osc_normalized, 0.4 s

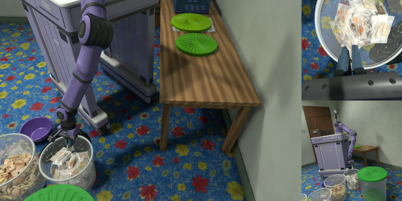R 518 -501 362, 15 -24 -96, -88 -48 -1, 6. Camera 1243 -627 1275, -52 49 -70, 68 73 1

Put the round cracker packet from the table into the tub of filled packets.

[-0.047, -0.076, -0.267, 0.003, 0.005, -0.008, 0.85]
